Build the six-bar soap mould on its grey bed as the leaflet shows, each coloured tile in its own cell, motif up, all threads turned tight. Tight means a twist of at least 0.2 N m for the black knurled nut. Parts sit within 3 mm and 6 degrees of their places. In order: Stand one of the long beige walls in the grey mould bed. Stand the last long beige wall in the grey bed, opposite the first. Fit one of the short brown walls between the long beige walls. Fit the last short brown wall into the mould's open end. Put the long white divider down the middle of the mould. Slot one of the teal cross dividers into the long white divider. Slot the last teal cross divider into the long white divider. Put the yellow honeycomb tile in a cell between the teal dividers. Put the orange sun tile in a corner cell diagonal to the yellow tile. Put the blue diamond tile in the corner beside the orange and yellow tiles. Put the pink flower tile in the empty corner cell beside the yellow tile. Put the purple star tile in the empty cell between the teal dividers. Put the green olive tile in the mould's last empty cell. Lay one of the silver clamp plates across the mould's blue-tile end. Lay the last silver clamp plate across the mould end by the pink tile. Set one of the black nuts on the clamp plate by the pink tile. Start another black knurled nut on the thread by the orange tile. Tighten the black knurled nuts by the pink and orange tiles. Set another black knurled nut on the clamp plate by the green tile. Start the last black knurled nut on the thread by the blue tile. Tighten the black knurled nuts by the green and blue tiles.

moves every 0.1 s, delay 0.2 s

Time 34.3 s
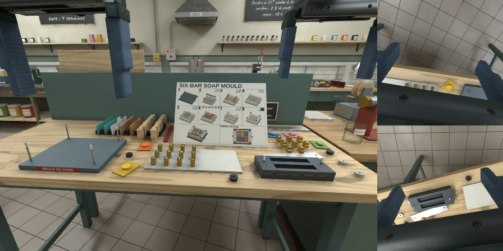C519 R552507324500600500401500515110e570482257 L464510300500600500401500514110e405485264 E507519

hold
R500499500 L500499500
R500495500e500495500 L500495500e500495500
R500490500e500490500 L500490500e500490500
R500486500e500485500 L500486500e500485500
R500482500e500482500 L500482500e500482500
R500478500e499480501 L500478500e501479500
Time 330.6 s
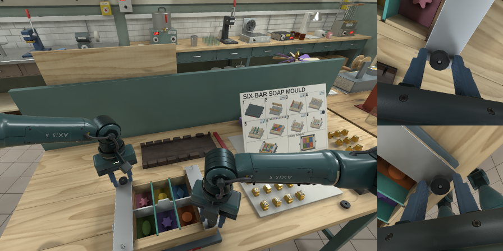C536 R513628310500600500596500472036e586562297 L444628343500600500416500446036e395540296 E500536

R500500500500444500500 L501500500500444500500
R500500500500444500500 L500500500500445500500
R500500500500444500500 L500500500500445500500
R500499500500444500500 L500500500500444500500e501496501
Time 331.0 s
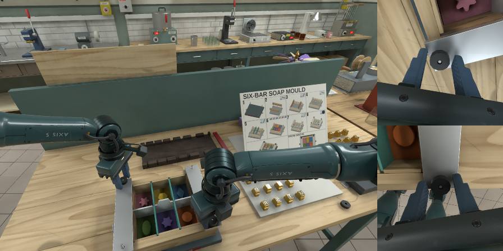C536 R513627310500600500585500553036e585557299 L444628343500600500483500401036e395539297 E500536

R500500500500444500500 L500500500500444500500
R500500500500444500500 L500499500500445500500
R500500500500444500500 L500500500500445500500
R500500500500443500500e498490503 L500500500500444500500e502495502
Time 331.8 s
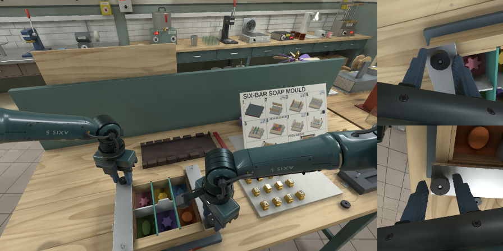C536 R513627310500600500440500580036e584550300 L444627343500600500599500490036e396536297 E500536

R500500500500444500500 L500500500500445500500e503497502
R500500500500444500500 L500500500499445500500
R500500500500444500500e496491502 L500500500500445500500
R500500500500444500500 L500500500500444500500e499504500
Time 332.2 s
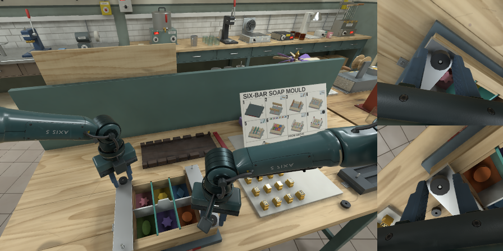C536 R513627310500600499400500508036e583548301 L444627343500600500575500566036e396536297 E500536

R500500500500444500500 L500500500500445500500
R500500500500443500500 L499501500500444500500
R500500500500451500464 L500500500500452500464
R500500500500490500500 L501500500500490500500
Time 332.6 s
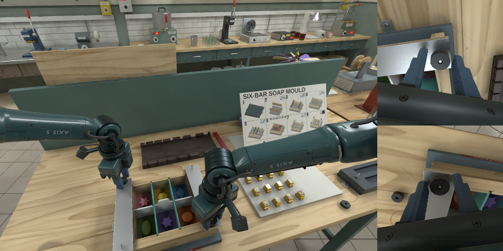C536 R513627310500600499426499432036e582545302 L444627343500600500503500600036e396536297 E500536

R500501500500532500500 L500500500500531500500
R500501500500552500500 L500500500500552500500
R500501500500556500500e501504499 L500500500500555500500
R500501500500557500500 L500500500500556500500
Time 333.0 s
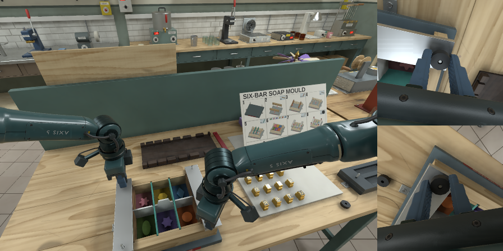C536 R513627310500600499439499421026e582545302 L444627343500600500485500599025e396536297 E500536

R500501500500556500500 L500501500500556500500
R500501500500556500500 L500500500500555500500e500500500
R500501500500556500500 L500500500500555500500
R500501499500556500500 L500500500500555500500
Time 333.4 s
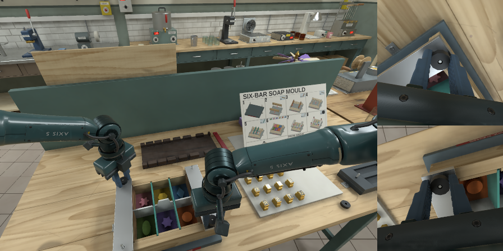C536 R513627310500600500400500491026e583547301 L444627343501600500563500578024e395538297 E500536

R500501500500556500500 L500500500500556500500
R500501500500557500500e501506499 L500501500500556500500
R500501500500557500500 L500501500500555500500e500500500
R500501500500556500500 L500501500501555500500
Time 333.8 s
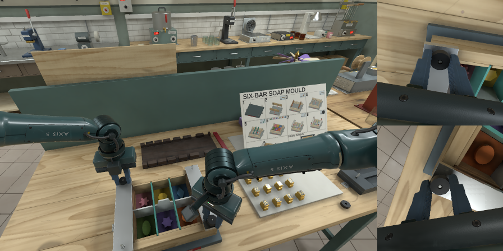C536 R513627310500600500426500568026e584550300 L444627343501600499600500507024e395539297 E500536

R500501500500556500500 L500500500501556500500
R499501500500556500500 L500500500500556500500
R499501500500556500500 L500500500500555500500
R500501500500556500500 L500501500500555500500e500500500
